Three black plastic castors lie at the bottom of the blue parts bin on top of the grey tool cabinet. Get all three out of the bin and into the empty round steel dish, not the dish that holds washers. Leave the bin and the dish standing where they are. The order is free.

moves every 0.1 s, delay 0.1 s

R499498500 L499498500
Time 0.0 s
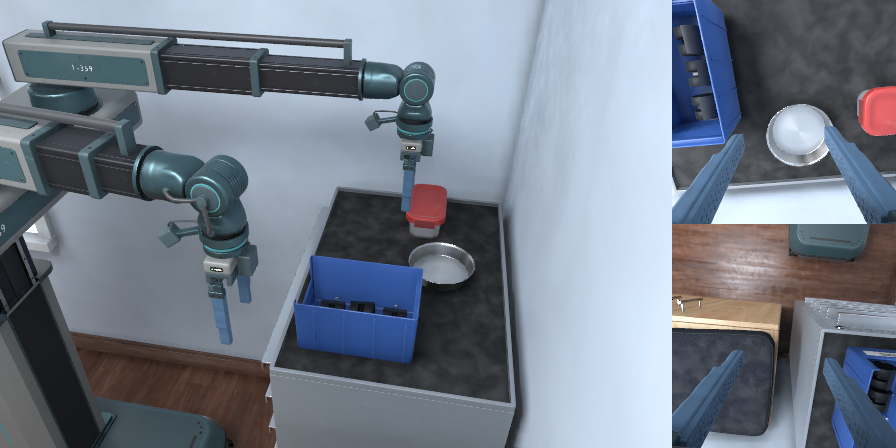C537 R460667406500600501519499598080e436605414 L535668495500600500519500598080e511605501

L501498498499498495500
L504497495497496488500
L503495493496494484500
L503492491495492484476
L502491489494490485500
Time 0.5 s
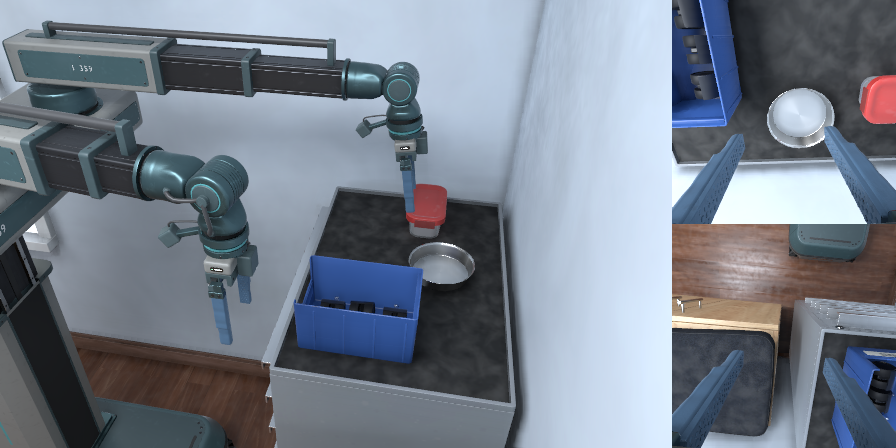C537 R460667406500600501519499598080e436605414 L537667493517598496512501599080e503605501

L500490488493489486500
L498489487493488487500
L497488486492488489500
L496488485490487491500
L495489485490486492500
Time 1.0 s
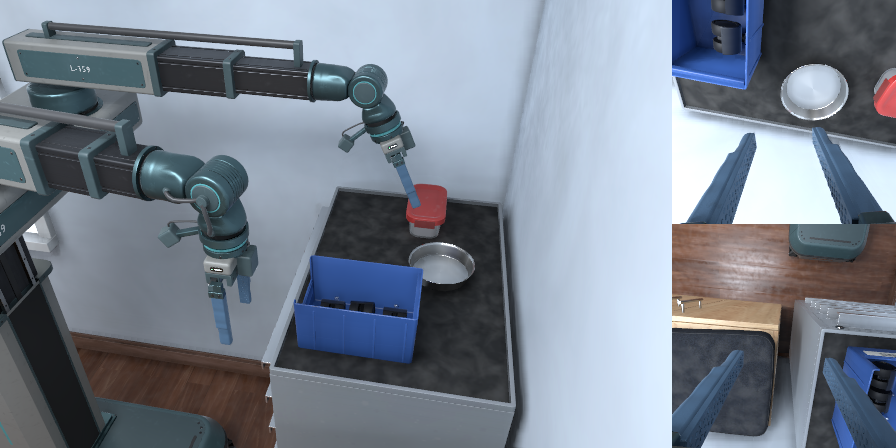C537 R460667406500600501519499598080e436605414 L537662485541591490492515599056e488605498

L493490485490486494500
L492491485489486496500
L492492485488485498500
L491494485488485499500
L490495484489486501500
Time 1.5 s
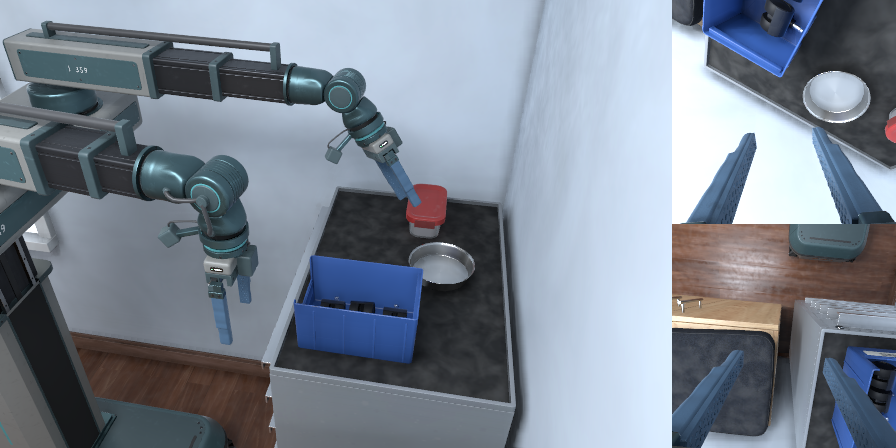C537 R460667406500600501519499598080e436605414 L534658477551584485467535588056e478605495

L490497485489486502500
L490499485489485504500
L489501485490485505500
L488502486491486507500
L488504486491486508500
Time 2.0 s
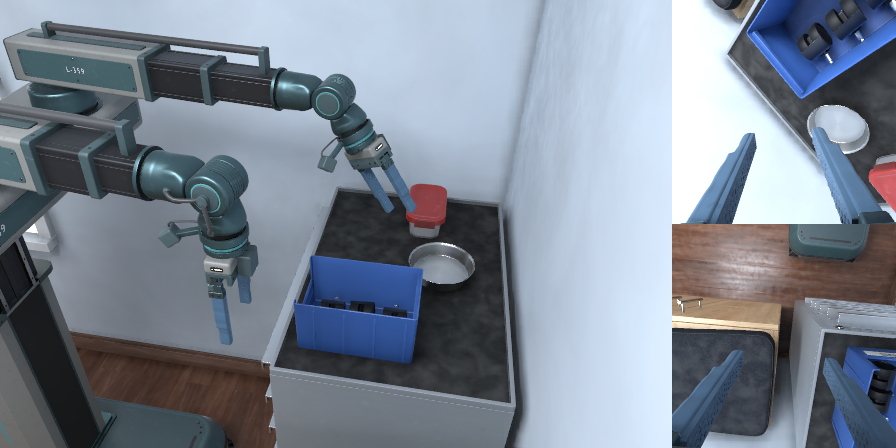C537 R460667406500600501519499598080e436605414 L529658468550585483443548567056e474605489

L488505486493486509500
L488507487494486510500
L487508488495486512500
L486508488497487513500
L486508489499487513500
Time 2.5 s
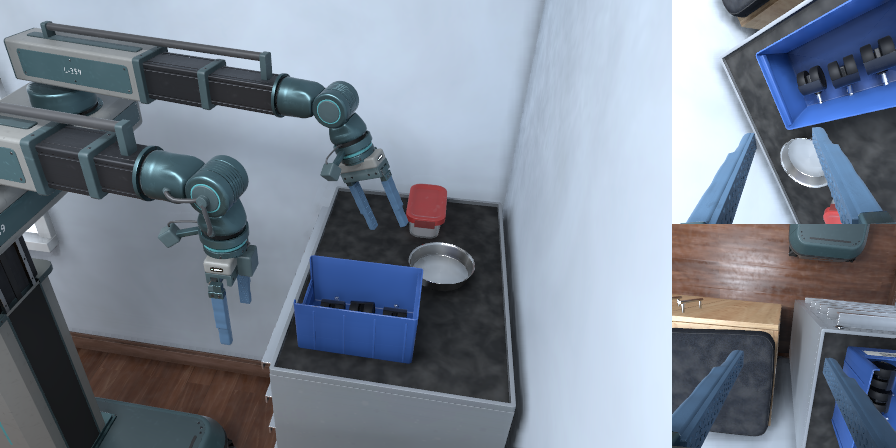C537 R460667406500600501519499598080e436605414 L522662461538591485419541543056e475605482

L486508491501488514500
L486508492502489515500
L486506494503490516500
L486505496505492516500
L486502498506493516500
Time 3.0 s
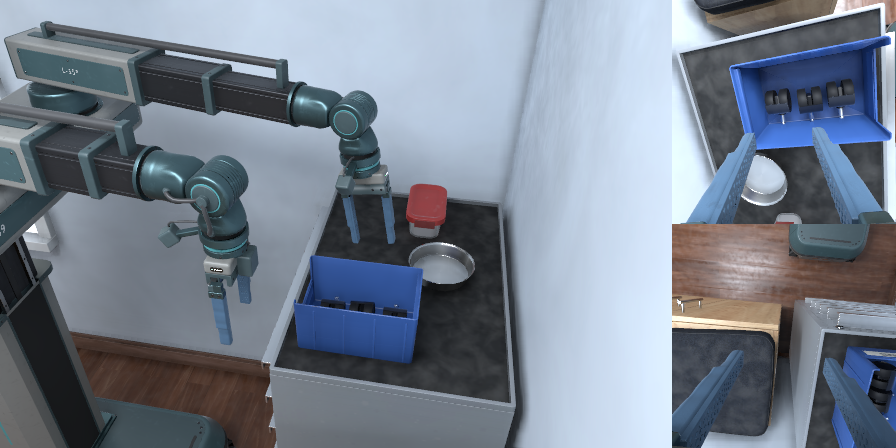C537 R460667406500600501519499598080e436605414 L515667456514599494404515525056e483605472

L490500499505496512500
hold
hold
L498498501500500500500
hold
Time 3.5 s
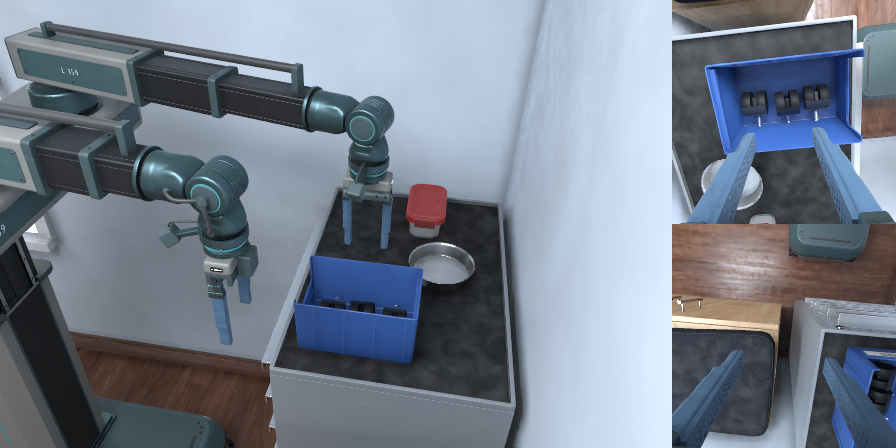C537 R460667406500600501519499598080e436605414 L512668456500600500402500520056e489605467

L503498501
L517498504500500498500
L530498506499499496500
L536498507499499495500
L534498507499499496500
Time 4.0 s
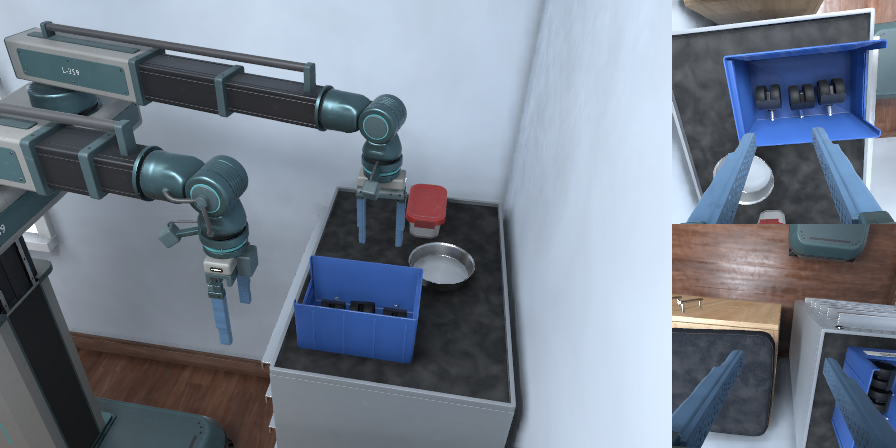C537 R460667405500600501519499598080e436605414 L521667457504600499402504519056e495605468

L519498505
L505498502500500499500
hold
hold
hold
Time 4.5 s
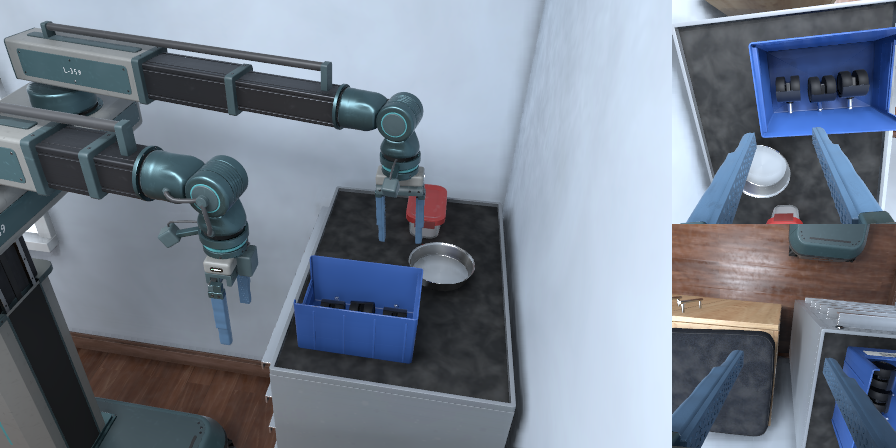C537 R460667406500600501519499598080e436605414 L528667459506600499402507519056e501605470

hold
R499500501 L499500500
R499505501e500507500 L499505500e500507500
R499512501e500514500 L499512501e500514500
R499519501e500519500 L499519501e500519501
R499524500e500522500 L499524501e501522500
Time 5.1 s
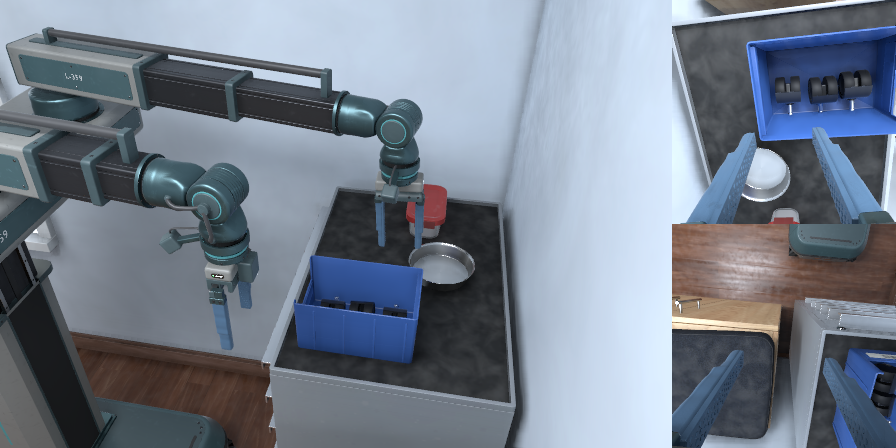C537 R460672406500600501519499598080e436608414 L528671459507600499402507519056e501608470

R499527500e500522500 L499527500e501522500
R499527501e500522500 L499527500e501522500
R499527501e500522500 L499527501e500522500
R499526501e500522500 L499526501e500522501
R499526500e500522500 L499526501e500522500
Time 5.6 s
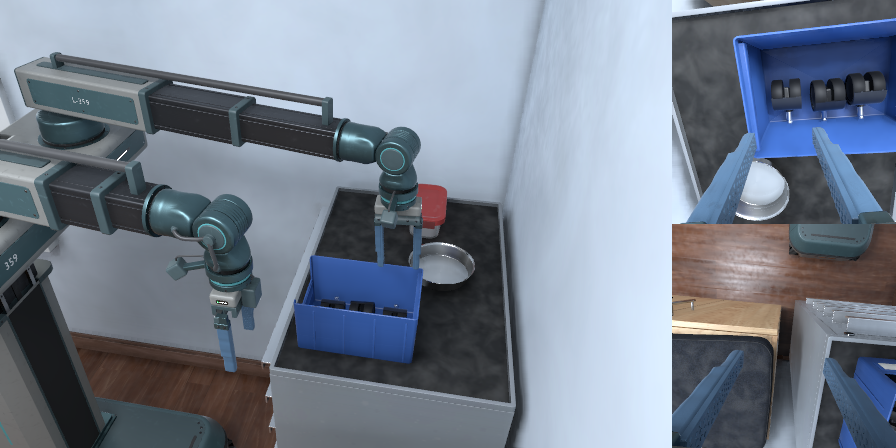C537 R460684406500600501519499598080e436620414 L528684459506600499402506519056e502620470

R499526500e500522500 L499526500e500522500
R499527500e500522500 L499526500e500522500
R499527501e500522500 L499526501e500522500
R499526501e500522500 L499526501e500522501
R499523501e500522500 L499522501e499522501
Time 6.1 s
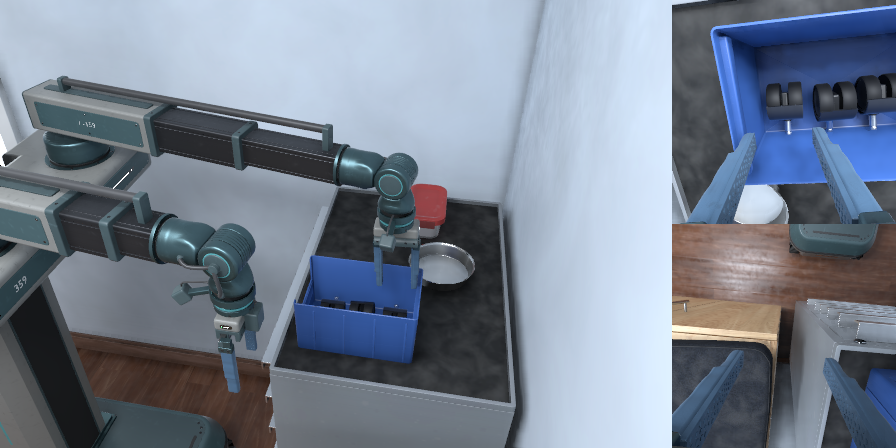C537 R460697406500600501519499598080e436633414 L528697459506600499402506519056e502633470

R499516500e500518500 L499516500e499518500
hold
R499499501
hold
hold
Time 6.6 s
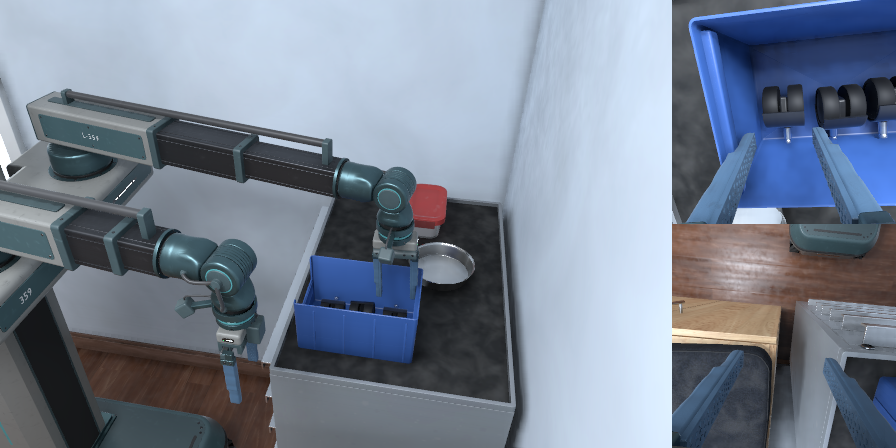C537 R460702406500600501519499598080e436640414 L528702459507600499402507519056e501640470

R499499500
L499499501
R499503500e500505500 L499503501e500505501
R499511501e500513500 L499511501e500513500
R499519501e500519500 L499519500e500519500
R499523501e500522500 L499523500e500522500
R499522500e500522500 L499522500e500522500
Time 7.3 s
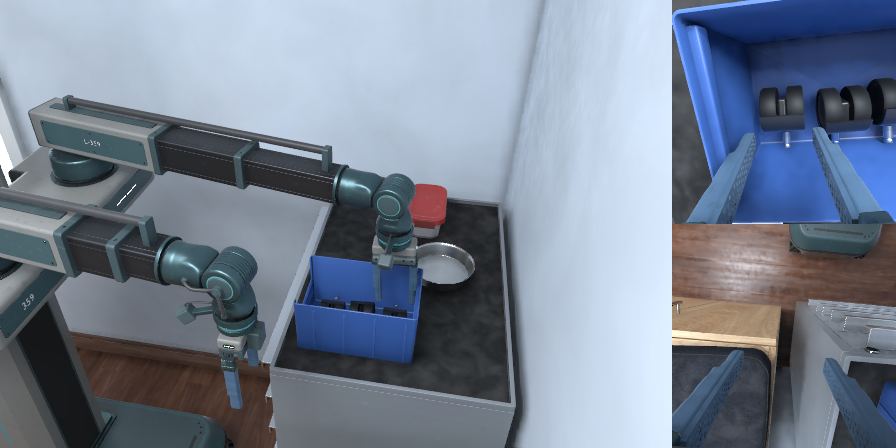C537 R460707406500600501519499598080e436644414 L528707459507600499402507519056e501644470

R499518500e500519500 L499517501e500519501
R499509500e500510500 L499509501e500510501
R499501501
hold
hold
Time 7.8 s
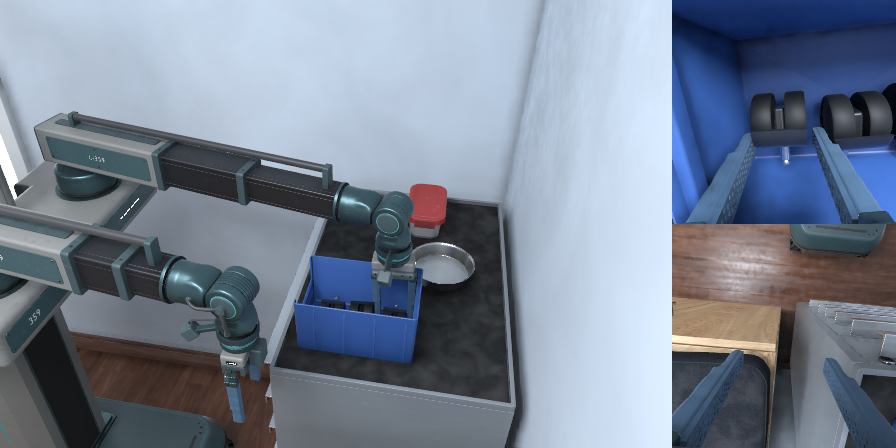C537 R460715406500600501519499598080e436652414 L528715459507600499402507519056e501652470

hold
L500498500500500500460
L499498500500500500460
L499498501500500500460
L499498501
L499498501500500499490
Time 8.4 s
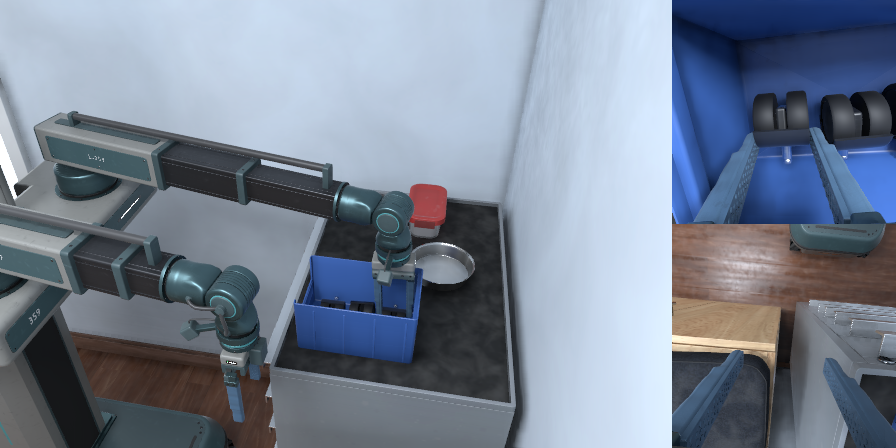C537 R460715406500600501519499598080e436652414 L528715459506600499402507519048e501652470

L499498500500500499490
L499498500500500500490
hold
hold
hold
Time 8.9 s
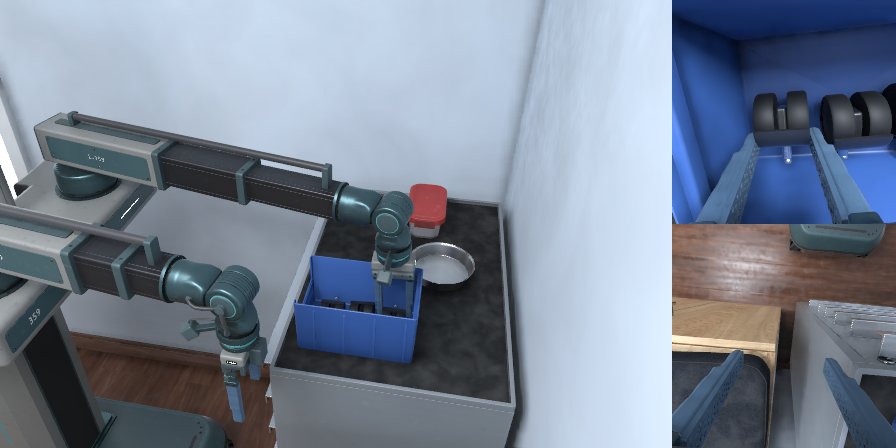C537 R460715406500600501519499598080e436652414 L528715459507600499402507519047e501652470

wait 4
R499495500e500497500 L499495501e501497501
R499489500e500490500 L499488501e501490501
R499480501e500483500 L499480500e501483500
R499474501e500478500 L499473500e500478500
R499470501e500477500 L499469500e500477501
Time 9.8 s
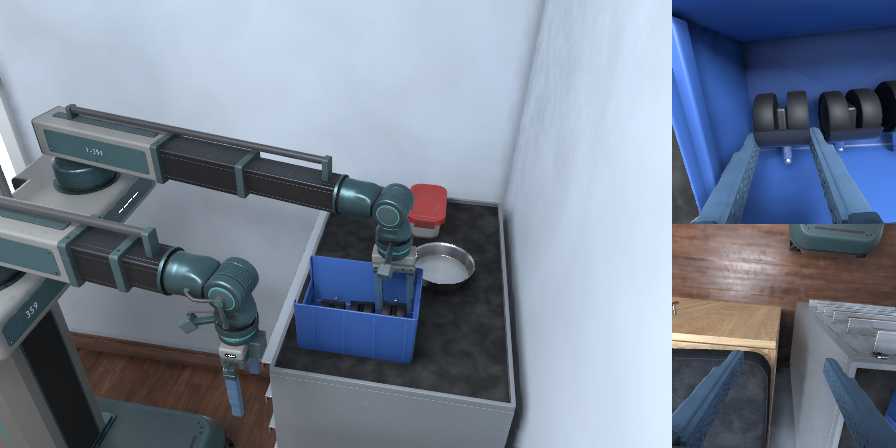C537 R460710406500600501519499598080e436648414 L528710459507600499402507519047e501648470

R499470500e500478500 L499469501e500478501
R499470500e501478500 L499470501e500478501
R499470500e500478500 L499469501e500478501
R499472501e500478500 L499472500e501478500
R499479501e500480500 L499478500e502480500
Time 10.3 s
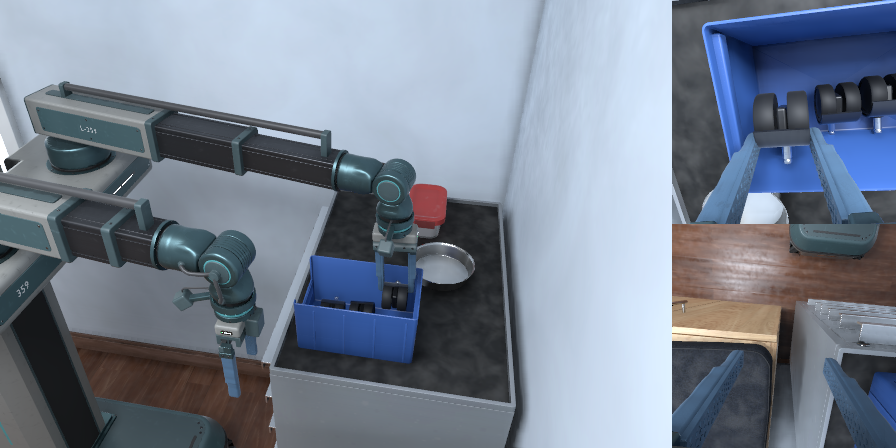C537 R460697406500600501519499598080e436636414 L528697459507600499402507519047e501636470

hold
hold
hold
hold
hold
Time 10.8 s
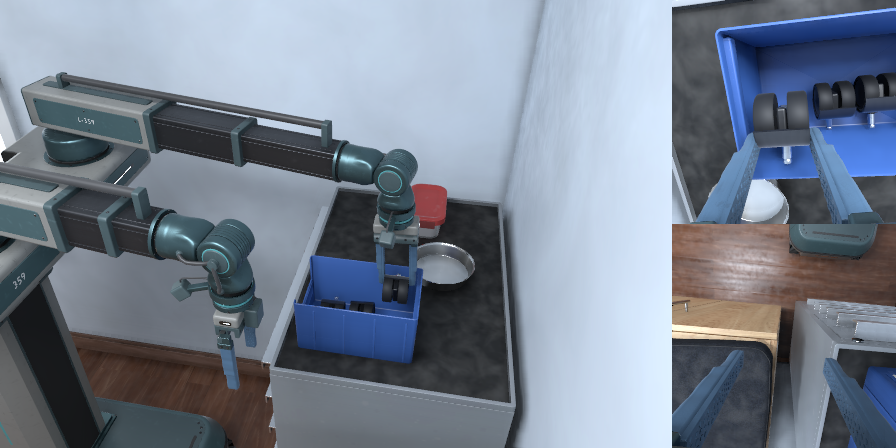C537 R460694406500600501519499598080e436631414 L528693459507600499402507519047e501631470

L495496499496499493500
L491493496493499486500
L488489495492498483500
L490487495492498483500
L496484497491497483500
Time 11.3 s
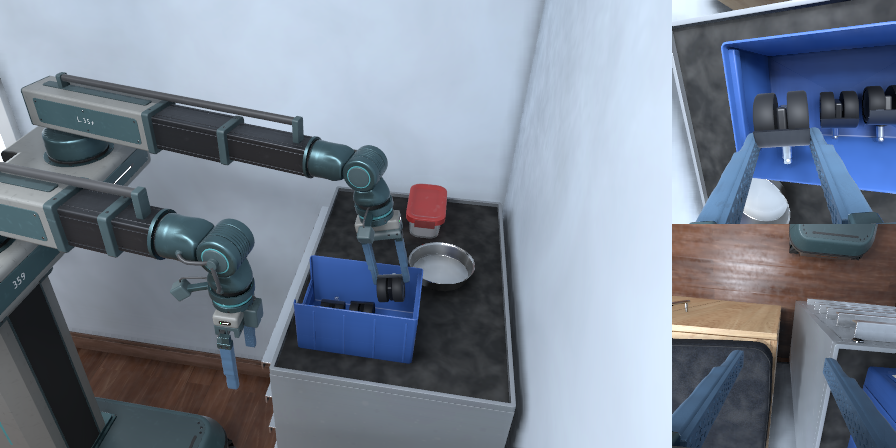C537 R459693406500600501519499598080e436631414 L525691457526596490405528515047e488631473

L502482498491496484500
L510480501490496484500
L518479505490494485500
L526480513490491488500
L532483520491489491500
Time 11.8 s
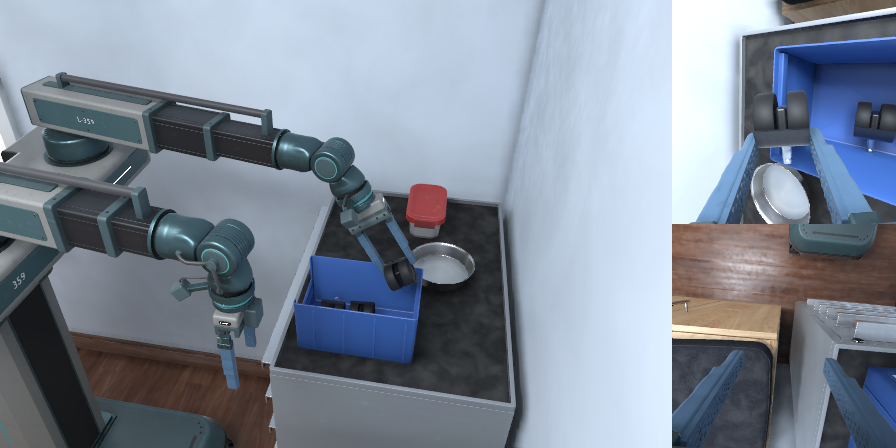C537 R459693406500600501519499598080e436631414 L531682457554581478416555499047e474631480

L534492529493488497500
L534501535496487504500
L532509539498486509500
L529513540500487512500
R499498500 L526515541502488514500
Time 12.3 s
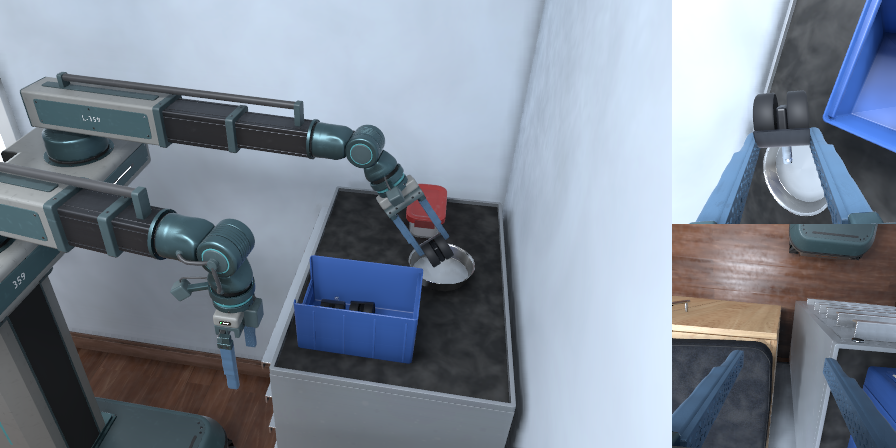C537 R460693406500600501519499598080e436631414 L549682475555582484418551474047e488631491

L524514541503489515500
L522513540503489515500
L519512538503490516500
L514510534503491516500
L511508530503492517500
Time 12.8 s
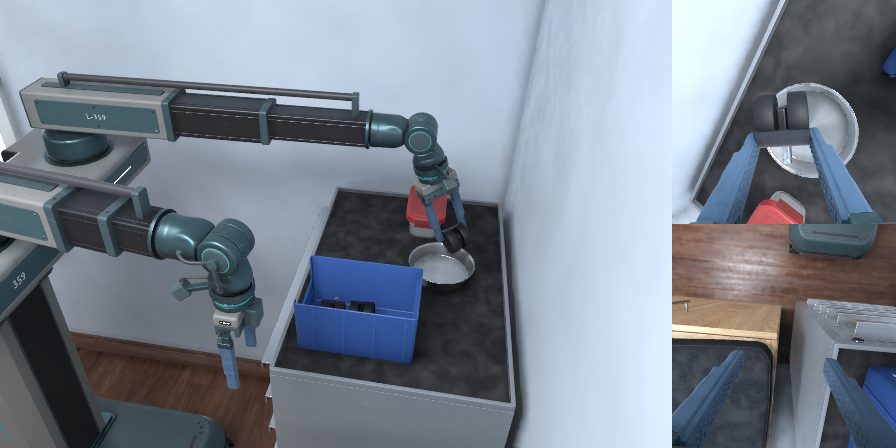C537 R460693406500600501519499598080e436630414 L562690496531595498413528459047e515630502

L506506525503494517500
L502503519502495516500
L500500511501497510500
L499499504501499504500
L498498500
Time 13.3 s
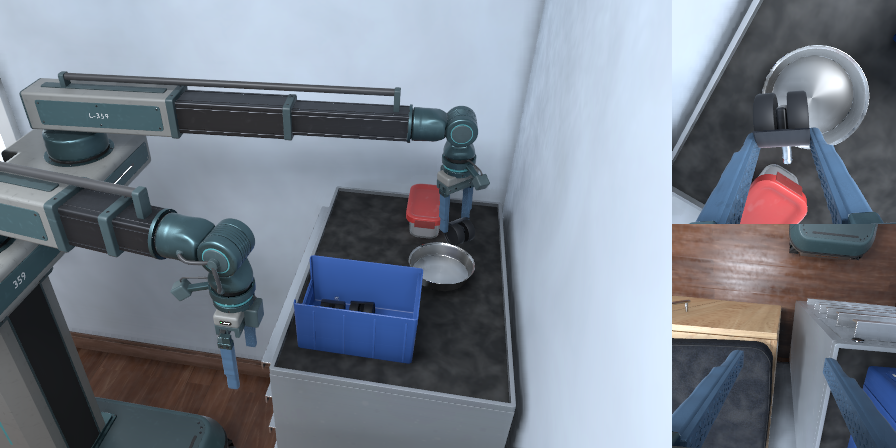C537 R460693406500600501519499598080e436630414 L565693506506600503413507452047e535630508

hold
R499499500
R499503501e501505500 L499503500e501505500
R499511501e501513500 L499510500e501513500
R499519500e501519500 L499518500e501519501
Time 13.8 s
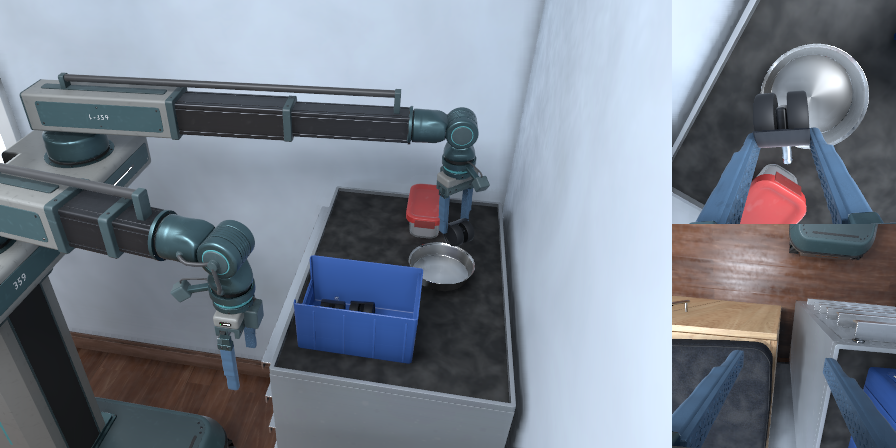C537 R460695406500600501519499598080e436631414 L564695506506600504413507452047e536631508

R499525500e501522500 L500524500e502522501
R499528500e501522500 L499527500e502522501
R499527500e501522500 L499526500e501522501
R499526500e501522500 L499525500e501522501
R499523500e501522500 L499522500e500522500
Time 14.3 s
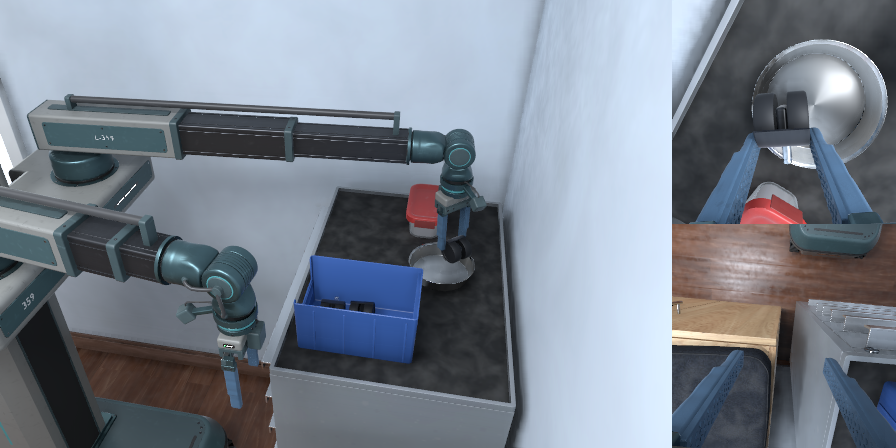C537 R460707406500600501519499598080e436643414 L564707506506600503413507452047e536643508

R499515500e501517500 L499514500e500517500
hold
hold
L499498502500500500500
hold
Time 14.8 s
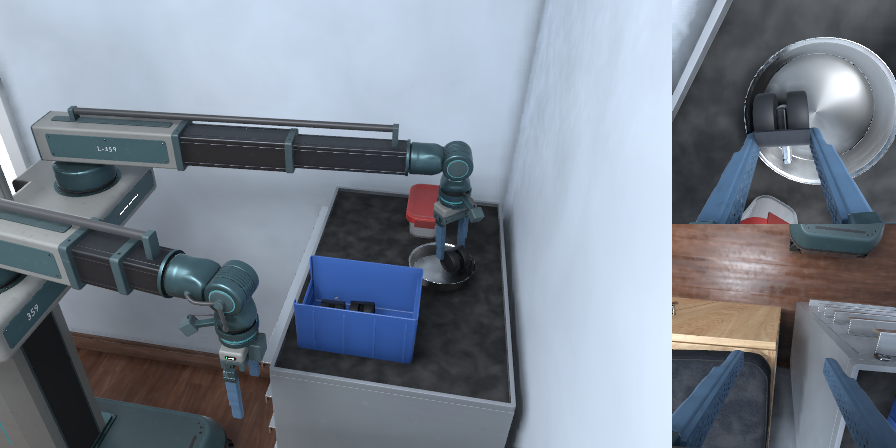C537 R460712406500600501519499598080e436650414 L564712506506600503413507452047e536650508

hold
hold
L499498501500500500514
L499498501500500500505
hold
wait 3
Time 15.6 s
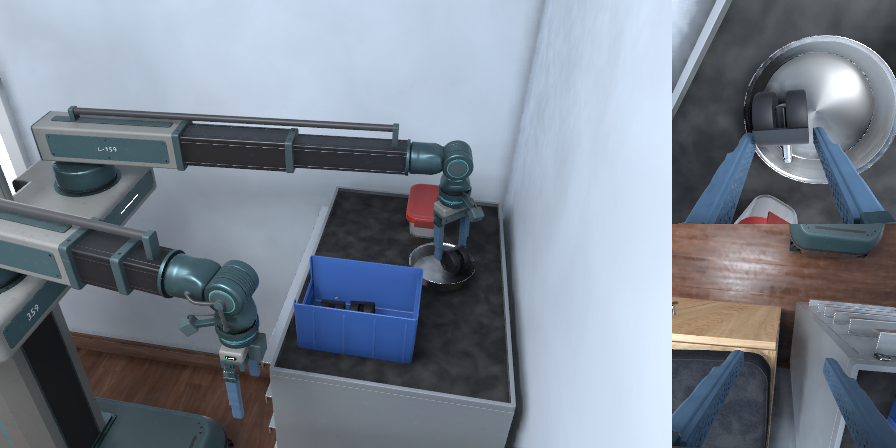C537 R460713406500600501519499598080e436650414 L564713506506600503413507452061e536650508

hold
hold
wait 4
R499494500e501495500 L499493500e501495500
R499486500e501488500 L499485500e501488500
R499479501e501481500 L499478500e501481500
